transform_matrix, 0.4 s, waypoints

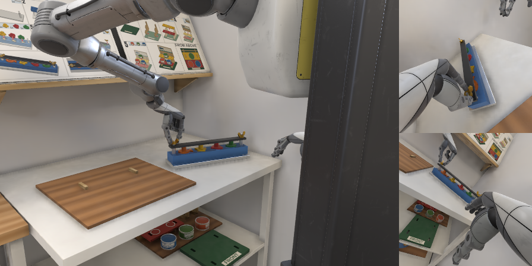R 357 -159 62, 31 12 -94, 88 33 34, 104, tips 9 -10 133, 25 112 135, 7 113 135, -11 113 131. L 594 180 100, 1 0 -100, -37 93 0, 5, tips 16 -36 134, 17 -66 136, 7 -48 67, -11 -47 60. Base. Camera -485 400 415, 93 -27 -25, -28 -96 2
right matrix: -0.346 0.884 0.314 0.357 0.938 0.325 0.116 -0.159 0.001 0.335 -0.942 0.062; gripper: 0.104; thumb: 0.009 -0.010 0.133; index: 0.025 0.112 0.135; middle: 0.007 0.113 0.135; ring: -0.011 0.113 0.131
left matrix: -0.930 -0.369 0.008 0.594 -0.368 0.930 0.005 0.180 -0.010 0.001 -1.000 0.100; gripper: 0.005; thumb: 0.016 -0.036 0.134; index: 0.017 -0.066 0.136; middle: 0.007 -0.048 0.067; ring: -0.011 -0.047 0.060
base: 0.000 0.000 0.000

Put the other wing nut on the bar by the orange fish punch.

left matrix: -0.930 -0.368 0.008 0.594 -0.368 0.930 0.005 0.180 -0.009 0.002 -1.000 0.100; gripper: 0.014; thumb: 0.015 -0.028 0.134; index: 0.016 -0.075 0.135; middle: 0.007 -0.048 0.069; ring: -0.011 -0.046 0.063
